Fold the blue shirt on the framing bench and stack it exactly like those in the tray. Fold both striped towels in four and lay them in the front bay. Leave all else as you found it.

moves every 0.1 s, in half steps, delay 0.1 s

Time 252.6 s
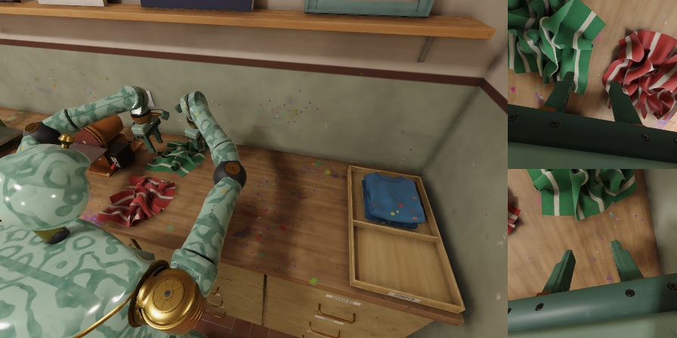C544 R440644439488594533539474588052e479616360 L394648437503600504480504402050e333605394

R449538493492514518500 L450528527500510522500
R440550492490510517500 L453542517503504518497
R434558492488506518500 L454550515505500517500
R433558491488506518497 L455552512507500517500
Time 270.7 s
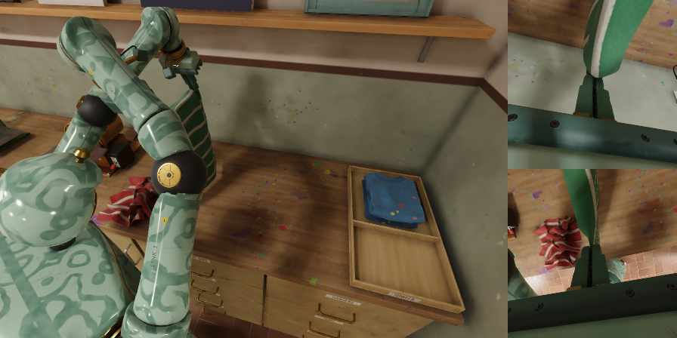C544 R428583377510594533596500471003e465571317 L445586436515592537404504529002e387581392

hold
hold
hold
hold
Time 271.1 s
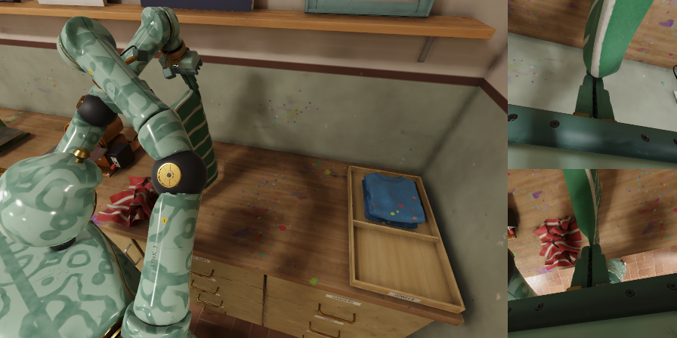C544 R428583377510594533596500471003e465571317 L445586436515592537404504529002e387581392

hold
hold
hold
hold
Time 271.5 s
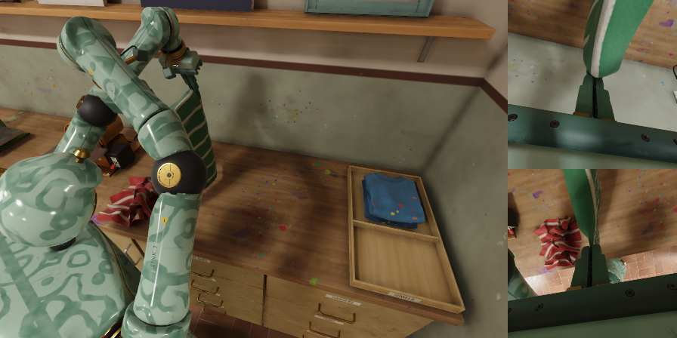C544 R428583377510594533596500471003e465571317 L445586436515592537404504529002e387581392

hold
hold
R516510491 L517510493
R533522484499502498500 L534522488498500496500
R544530482 L546528485
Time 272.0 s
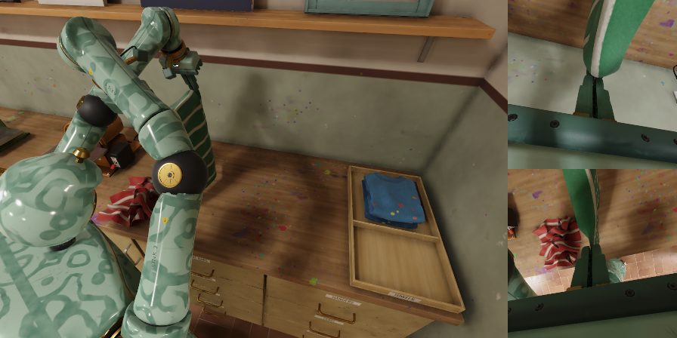C544 R428583377510594533596499471003e466571317 L446587436515592537404504529002e387582392

R543530482498500496500 L544526486498500496500
R538530482 L540526486498502494500
R537530480497500497500 L539526484500502494500
R542532481497500497500 L541532485500500494500
